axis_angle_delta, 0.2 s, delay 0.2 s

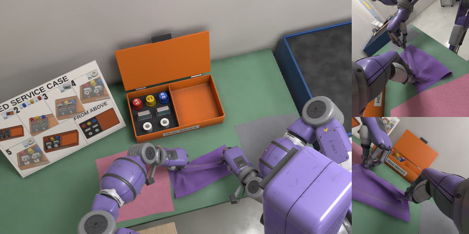R 386 -30 50, 37 1 -93, 93 4 37, 0, tips 14 39 125, 24 47 125, 6 48 126, -10 43 56. L 424 136 34, 0 -2 -100, 13 99 -2, 0, tips 15 -40 126, 21 -52 126, 3 -49 127, -13 -47 122. Base. Camera 69 255 1300, 39 -13 -91, -38 -93 -3

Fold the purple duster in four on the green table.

right position: -1.3 0.1 -1.2; rotation: -0.15 0.99 0.00 1.9; thumb: 0.2 1.6 -0.6; index: -0.3 -0.7 -0.3; middle: -0.1 -0.8 -0.4; ring: 0.0 -0.1 0.1
left position: 0.0 0.0 0.0; thumb: 0.2 -2.1 -0.7; index: -0.1 1.2 -0.4; middle: 0.1 0.7 -0.3; ring: 0.0 0.0 0.0
base: 0.0 0.0 0.0
